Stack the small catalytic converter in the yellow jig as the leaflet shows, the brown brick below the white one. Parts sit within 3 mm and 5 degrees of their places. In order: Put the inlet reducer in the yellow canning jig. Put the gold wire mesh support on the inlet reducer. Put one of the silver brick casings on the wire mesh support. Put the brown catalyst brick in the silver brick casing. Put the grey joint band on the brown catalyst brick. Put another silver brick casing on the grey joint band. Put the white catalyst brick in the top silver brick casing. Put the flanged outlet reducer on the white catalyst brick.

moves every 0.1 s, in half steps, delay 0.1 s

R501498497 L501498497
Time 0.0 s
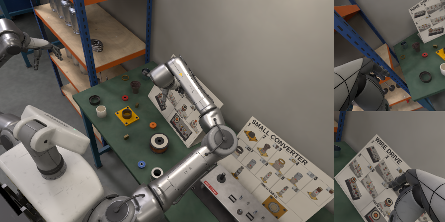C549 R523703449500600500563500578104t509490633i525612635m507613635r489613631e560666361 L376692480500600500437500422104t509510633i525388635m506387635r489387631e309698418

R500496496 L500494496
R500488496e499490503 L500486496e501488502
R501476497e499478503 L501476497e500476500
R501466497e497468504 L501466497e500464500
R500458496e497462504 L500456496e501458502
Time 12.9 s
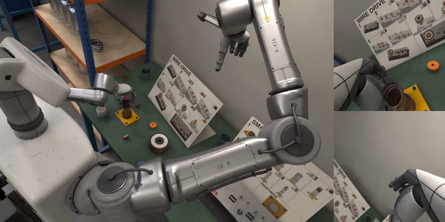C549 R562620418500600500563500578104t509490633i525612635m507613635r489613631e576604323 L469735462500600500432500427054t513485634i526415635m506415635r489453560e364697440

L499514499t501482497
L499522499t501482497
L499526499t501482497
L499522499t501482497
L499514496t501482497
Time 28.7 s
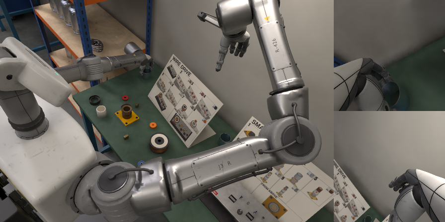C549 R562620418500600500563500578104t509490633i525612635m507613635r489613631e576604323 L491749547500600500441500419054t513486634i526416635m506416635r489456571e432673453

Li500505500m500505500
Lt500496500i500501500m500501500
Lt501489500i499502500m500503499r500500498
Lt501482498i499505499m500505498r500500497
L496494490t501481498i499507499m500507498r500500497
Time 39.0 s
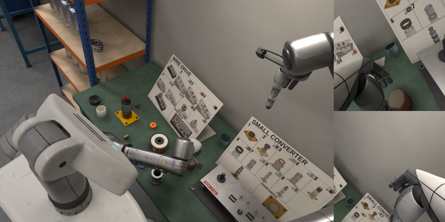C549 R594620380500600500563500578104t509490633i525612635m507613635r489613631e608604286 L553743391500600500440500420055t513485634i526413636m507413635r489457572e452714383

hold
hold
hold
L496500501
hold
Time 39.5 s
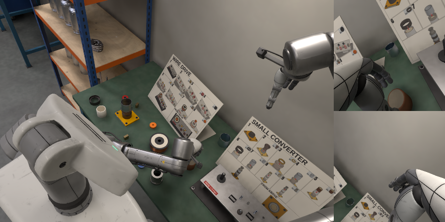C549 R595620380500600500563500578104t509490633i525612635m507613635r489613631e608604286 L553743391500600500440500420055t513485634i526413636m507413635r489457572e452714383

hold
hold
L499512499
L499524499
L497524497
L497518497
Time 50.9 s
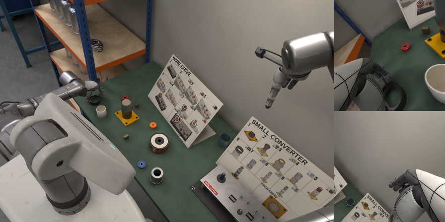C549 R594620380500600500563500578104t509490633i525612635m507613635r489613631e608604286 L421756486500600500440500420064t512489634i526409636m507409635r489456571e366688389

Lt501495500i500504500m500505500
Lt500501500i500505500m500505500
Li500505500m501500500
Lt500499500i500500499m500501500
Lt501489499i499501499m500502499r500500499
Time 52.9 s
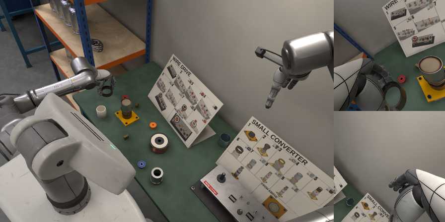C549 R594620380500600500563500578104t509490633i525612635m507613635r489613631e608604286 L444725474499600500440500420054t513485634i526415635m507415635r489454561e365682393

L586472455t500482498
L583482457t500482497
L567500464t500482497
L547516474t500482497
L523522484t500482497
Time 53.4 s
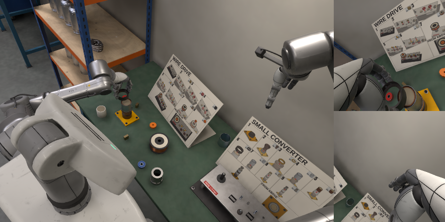C549 R594620380500600500563500578104t509490633i525612635m507613635r489613631e608604286 L467720463499600500440500420054t513485634i526415635m507415635r489454560e378689399

L509520492t500482497
L500510497t500482497
Lt500482497
Lt500482498
L500498497t500482498
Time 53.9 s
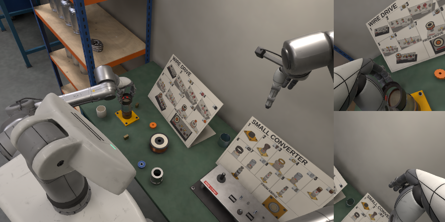C549 R594620380500600500563500578104t509490633i525612635m507613635r489613631e608604286 L470724462500600500440500420054t513485634i526415635m507415635r489454560e379690398

Lt500482497
L499502496499500496500t500482497
L496508496t500482497
L497512497499500499500t500482497
L500514497t500482497
L500512497t500482497
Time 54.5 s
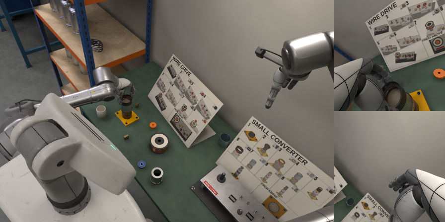C549 R594620380500600500563500578104t509490633i525612635m507613635r489613631e608604286 L469727462502600499440500420054t513485634i526415635m507415635r489454560e379692396

L500510497t500482497
Lt500482498
Lt500482498
L497498497t500482497
Lt500482497
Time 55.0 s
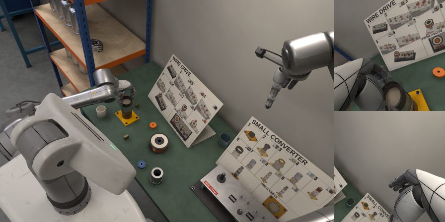C549 R594620380500600500563500578104t509490633i525612635m507613635r489613631e608604286 L469728462502600499440500420054t513485634i526415635m507415635r489454560e379692396

L500498497t500482497
Lt500482497
Lt500491499i499504499m500505499
Lt500499500i500500501m500500501
Lt500501500i500499500m500499500
hold
Lt500501500i500499500m500499500
Li500499500m500499500
Lt499503500i500496500m500496500
hold
Lr500501502
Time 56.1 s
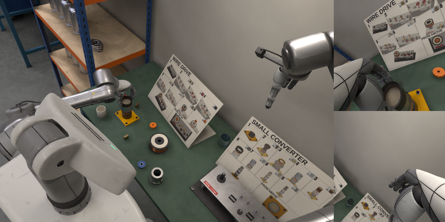C549 R594620380500600500563500578104t509490633i525612635m507613635r489613631e608604286 L469728462501600499440500420062t512489634i526411635m507411635r489454560e379692396

Lt500501500r500502505
L500488497t500499500r500502508
L500472497r500502507
L502458487r500501506
L509452471
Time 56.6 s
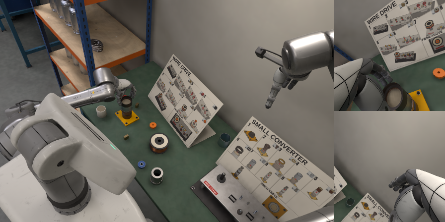C549 R594620380500600500563500578104t509490633i525612635m507613635r489613631e608604286 L469725462501600499440500420064t512489634i526409635m507409635r489456568e378691397

L521456446r500500502
L532468419
L542478403
L548486398
L553492398
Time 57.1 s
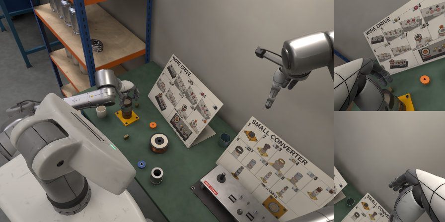C549 R594620380500600500563500578104t509490633i525612635m507613635r489613631e608604286 L477716443502600500440501420064t512489634i526409635m507409635r489457571e382695396

L557498399
L561502404
L565504408
L571506414
L576508417
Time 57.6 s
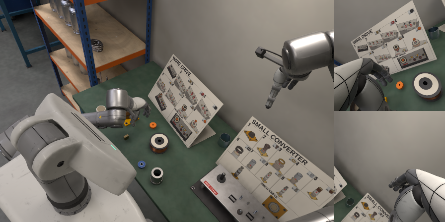C549 R594620380500600500563500578104t509490633i525612635m507613635r489613631e608604286 L492716420502600499440501420064t512489634i526409635m507409635r489457571e395704395

L583510425e603530498
L587512435e605522497
L592514444e605518491
L597516455500500500500e603510488
L601518468
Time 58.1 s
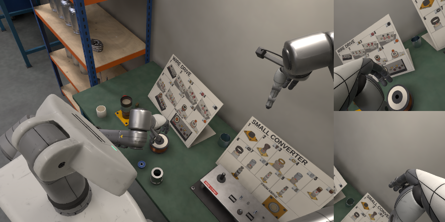C549 R594620380500600500563500578104t509490633i525612635m507613635r489613631e608604286 L515719401501600499440500420064t512489634i526409635m507409635r489457571e423712393

L603518480
L604520492500500500500
L605520505
L601520516e578474502
L599522526
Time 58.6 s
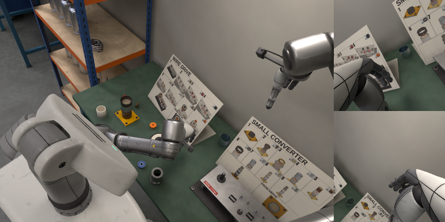C549 R595620380500600500563500578104t509490633i525612635m507613635r489613631e608604286 L547726397499600499440499420063t512489634i526409635m507409635r489457571e453709390

L597522536e570464506
L597522542e568448522
L594520547502500496500e570442520
L589520554e572448505
L588520558
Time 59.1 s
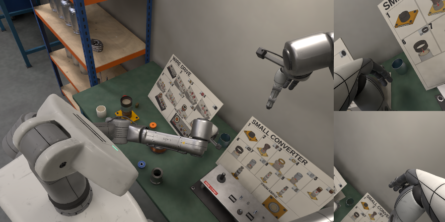C549 R595620380500600500563500578104t509490633i525612635m507613635r489613631e608604286 L572732406498600500440499420063t512489634i526409635m507409635r489457571e470698393

L586522562
L579522561
L568522554502500496500
L552522545e573442464
L531518531e555452469
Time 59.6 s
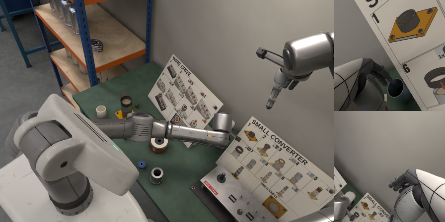C549 R595620380500600500563500578104t509490633i525612635m507613635r489613631e608604286 L597739422498600499440498420063t512489634i526409635m507409635r489457571e496680384

L513508520e534468478
L500502508
hold
hold
hold
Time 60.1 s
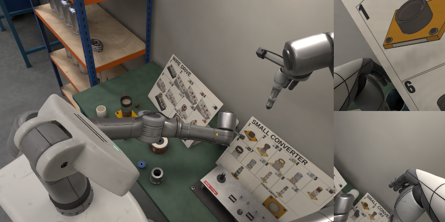C549 R595620380500600500563500578104t509490633i525612635m507613635r489613631e608604286 L601742426500600500440500420063t512489634i526409635m507409635r489457571e499677382

L494498500
L494500500
L493514498
L490528498e512496484
L490530498e515494481
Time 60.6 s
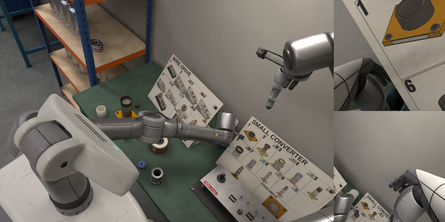C549 R595620380500600500563500578104t509490633i525612635m507613635r489613631e608604286 L601743426500600500440500420063t512489634i526409635m507409635r489457571e500677381

L492520500e518492475
L492510497e515494478
Le511496488
hold
L493494498
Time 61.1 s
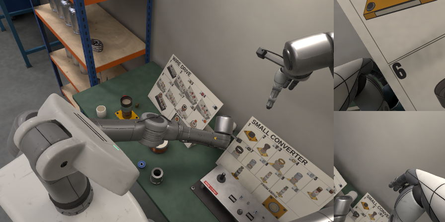C549 R595620380500600500563500578104t509490633i525612635m507613635r489613631e608604286 L600749426500600500440500420063t512489634i526409635m507409635r489457571e501676379

hold
hold
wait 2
L492496497t501496500i500504500m500504500
Lt501495500i500505500m500505500
Lt501495500i500505500m500505500
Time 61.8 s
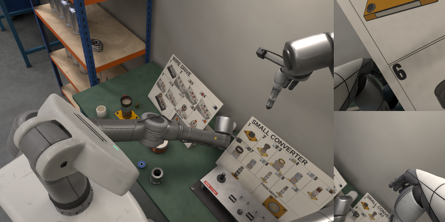C549 R595620380500600500563500578104t509490633i525612635m507613635r489613631e608604286 L600749426500600500440500420062t512488634i526410635m507410635r489457571e502676379

Lt500501500i500505500m500505500
Li500505500m500505500
Li500505500m500505500
Li500505500m500499500
Li500505500m500498500
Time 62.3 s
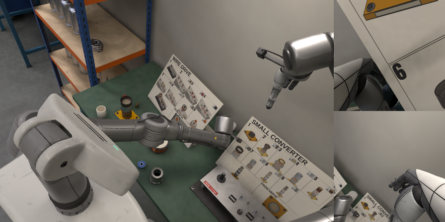C549 R595620380500600500563500578104t509490633i525612635m507613635r489613631e608604286 L600749426500600500440500420053t512488634i526419635m507418636r489457571e502676379

Li500502500
Lt501492500i499503499m500505499
Lt501485499i499505499m500509498r500500497
Lt501480498i499508499m500510498
L492488497t501482498i499509498r500500497
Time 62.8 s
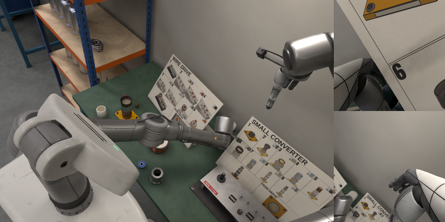C549 R595620380500600500563500578104t509490633i525612635m507613635r489613631e608604286 L600749426500600500440500420050t513486634i526421635m507419635r489457569e502676379

L492478497t501481498i499510498m500509498r500500497
L493456498t501482498r500500497e487484539
L493430498t501481497r500500497e480472553
L493406498t501481497r500499497
L494392497t501481497m499509498r500499497
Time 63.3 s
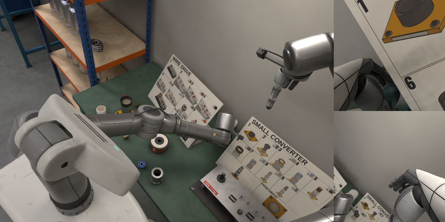C549 R595620380500600500563500578104t509490633i525612635m507613635r489613631e608604286 L600740426500600501440501420049t513485634i526422635m507420635r489457565e497674388

L494388497t501481497r500499497
L494386497t501481497r500499498
L482392492t501481497r500499498e490454536
L461400481t501481497r500499499
L438418470t501482497r500499499
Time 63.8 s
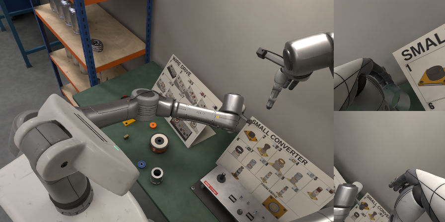C549 R595620380500600500563500578104t509490633i525612635m507613635r489613631e608604285 L599712425501600501440501420049t513485634i526421635m507419635r489455561e492664400

L420434465t500481497
L408450461t500481497
L403462461t500481497e440508538
L398472465t500481497e433510536
L394480469t500481497e432514532
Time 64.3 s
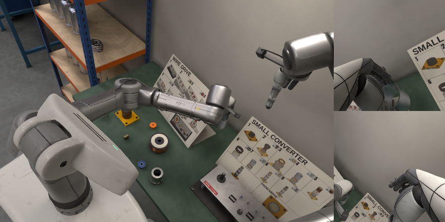C549 R595620380500600500563500578104t509490633i525612635m507613635r489613631e608604285 L575695415502600501440502420049t513485634i526421635m507420635r489454560e471666415

L391486475t500481497
L389490482t500481497
L389494490t500481497
L388498496t500481497
L389502503t500481497e407506519
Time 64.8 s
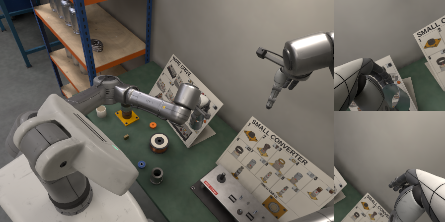C549 R595620380500600500563500578104t509490633i525612635m507613635r489613631e608604285 L549692410502600501440502420049t513485634i526421635m507420635r489454560e453671421

L392506512t500481497
L393508522t500481497
L394510531t499481497
L398514539t499481497
L400516545t499481497
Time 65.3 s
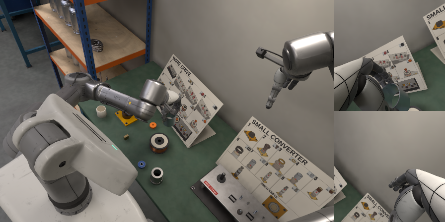C549 R594620380500600500563500578104t509490633i525612635m507613635r489613631e608604285 L517695416501600500440501420049t513485634i526421635m507420635r489454560e417672423

L407516552t499481497
L411516559t499481497
L415518564t499481497
L419520568t499481497
L424522574t499481497
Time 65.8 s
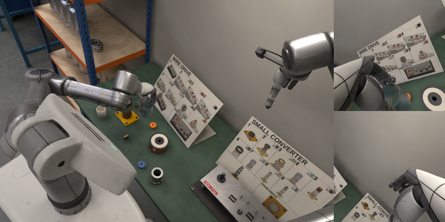C549 R594620380500600500563500578104t509490633i525612635m507613635r489613631e608604286 L493700432500600500440500420049t513485634i526421635m507420635r489454560e386665417

L430522577t499481497
L435524577t499481497
L438526578t499481497
L447524572t499481497
L459522559t499481497
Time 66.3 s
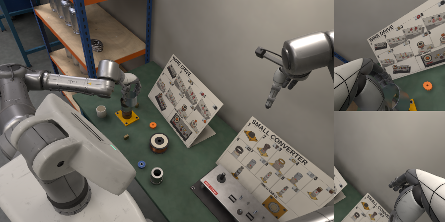C549 R594620380500600500563500578104t509490633i525612635m507613635r489613631e608604286 L476707452500600499440500420049t513485634i526421635m507420635r489454560e373658412

L473520538t498481497
L485518519t498481497
L494512505t498481497
L499504499t498481497
L500498497t498481497
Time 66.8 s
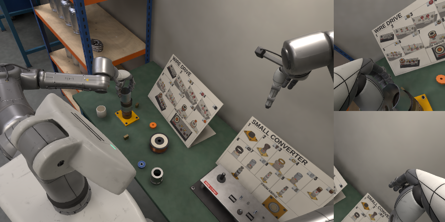C549 R594620380500600500563500578104t509490633i525612635m507613635r489613631e608604286 L469713462500600500440500420049t513485634i526421635m507420635r489454560e370657410

Lt498481497
Lt498481497
L503498497501500501500t498481497
L507504496503500503500t498482497
L509508495503500503500t498482497
L504512496t498481497
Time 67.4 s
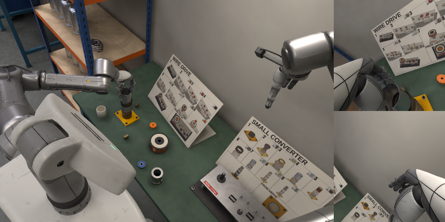C549 R594620380500600500563500578104t509490633i525612635m507613635r489613631e608604286 L470714462499600501440500420049t513486634i526422635m507420635r489454560e371659410

L500512497t498481497
L497512497t498481497
L499508496t497481497
Lt497481497
Lt497481497
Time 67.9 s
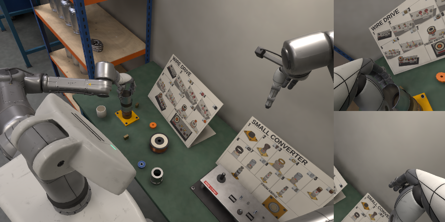C549 R594620380500600500563500578104t509490633i525612635m507613635r489613631e608604286 L470718462499600501440500420049t513485634i526422635m507420635r489454560e371662410

L500496497t497481497
Lt497481497
Lt498491499i500504499m500505499
Lt500499500i500501500m500501500
Lt500501500i500499500m500499500
hold
Lt500501500i500499500m500499500
L500498497i500499500m500499500
Lt499504500i500495500m500495500r500500501
Lt500502500i500492500m500494500r500502505
Lt500501500r500501506
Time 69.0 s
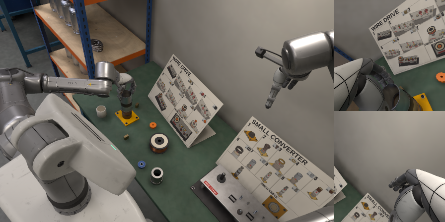C549 R594620380500600500563500578104t509490633i525612635m507613635r489613631e608604286 L470717462499600501440500420060t512490634i526415635m507414636r489454562e372662410

Lt500498500r500501506
L499490496t500497500r500501506
L499474496t501497500
L496464501r500501503
L488464511
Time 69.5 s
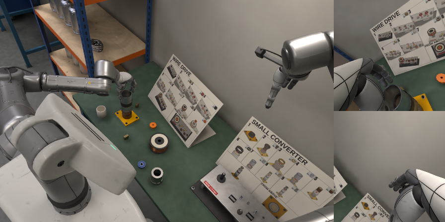C549 R594620380500600500563500578104t509490633i525612635m507613635r489613631e608604286 L470713462499600501440500420059t512487634i526412635m507412636r489456570e371659410

L472478525500496500500t500499500r500500501
L448498541500490500500
L428518543500486500500
L419534530500484497500
L419548509500484497500
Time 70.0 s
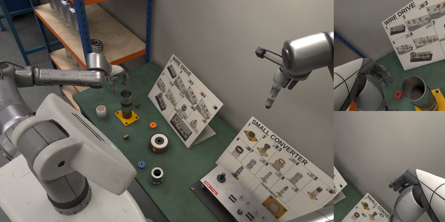C549 R594620380500600500563500578104t509490633i525612635m507613635r489613631e608604286 L457714471499600501447500415059t512487634i526412635m507412636r489456571e366654408

L421558488500482500500
L429564472500482500500
L442570463500486500500
L455570462500490500500
L468568470
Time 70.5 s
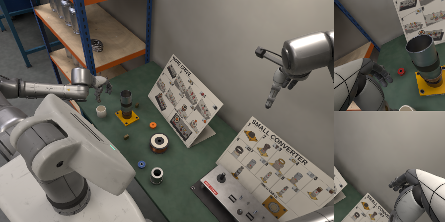C549 R594620380500600500563500578104t509490633i525612635m507613635r489613631e608604286 L438733466500600500460500408059t512487634i526412635m507412636r489456571e355659395

L481556479501498501500e498536483
L492540488
L497524494
L500508497
hold
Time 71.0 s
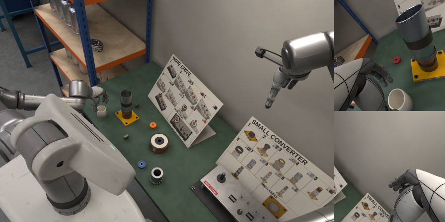C549 R594620380500600500563500578104t509490633i525612635m507613635r489613631e608604286 L435743463500600500461500408059t512487634i526412635m507412636r489456571e354665392

hold
L500510494
L500524494
L502526496
L500518497
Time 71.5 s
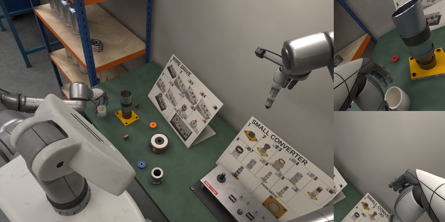C549 R594620380500600500563500578104t509490633i525612635m507613635r489613631e608604286 L435747463500600500461500408059t512487634i526412635m507412636r489456571e355669391

L500508497
hold
hold
Lt500498500i499502500m500502500
L500498497t501495500i499505500m500505500
Lm500505500
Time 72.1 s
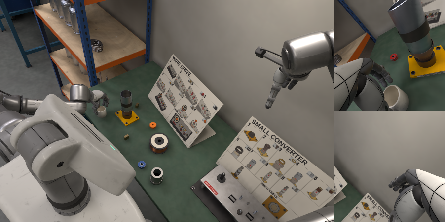C549 R594620380500600500563500578104t509490633i525612635m507613635r489613631e608604286 L435749463500600500461500408057t513486634i526413635m507413636r489456571e355670391

Lt501496500i500505500m500506500
Lt501496500i500505500m500506500
Li500505500m500506500
Lt500501500i500505500m500500499
Lt500497500i500501500m500502499
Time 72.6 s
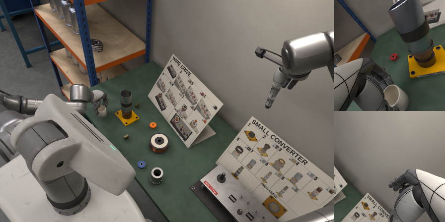C549 R594620380500600500563500578104t509490633i525612635m507613635r489613631e608604286 L435749463500600500461500408046t513483634i525421636m507420636r489456571e355670391

Lt501489499i500503499m500505498r500500498
Lt501482497i499505499m500509498r500500497
L500496497t501481497i499507499m500509498r500500497
L500486497t501482497i499509499m500510498r500500497
L500472497t501483497i499509498m500511497r500500497
